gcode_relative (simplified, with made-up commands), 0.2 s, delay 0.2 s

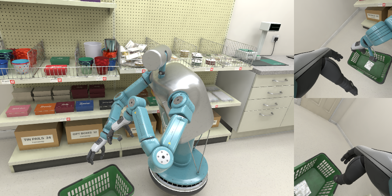R 627 113 501, 12 7 -99, 83 54 14, 52, tips 15 13 124, 21 80 126, 4 81 125. L 492 201 713, -16 0 -99, -99 0 16, 96, tips 15 12 123, 21 -106 124, 4 -106 125. Camera 613 992 1354, -27 -85 -45, -96 26 6

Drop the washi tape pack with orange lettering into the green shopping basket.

M2
